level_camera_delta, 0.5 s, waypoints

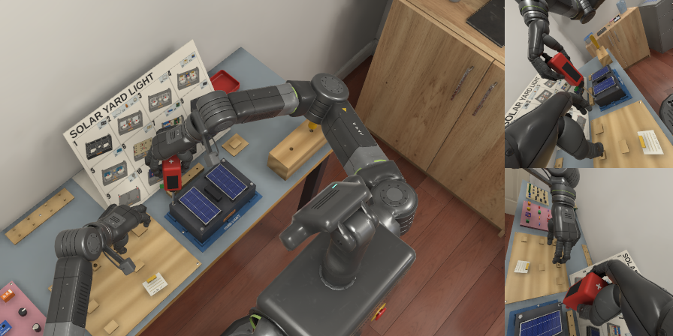R -107 1284 738, -1 100 -2, -99 -1 -12, 35, tips 16 19 124, 25 69 125, 7 70 125, -10 43 56, -22 41 51. L -188 1361 602, 7 99 12, -51 14 -85, 64, tips 15 -7 125, 24 -86 126, 7 -87 125, -10 -40 66, -22 -39 60. Base. Camera 2347, 6 86 50, 100 -6 0

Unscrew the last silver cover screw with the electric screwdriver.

R501507500500500499485t506547480i496476492m498477490r500500500l500500500 L500500500500500500501t500499500i500501500r500500500l501500499 B500500500
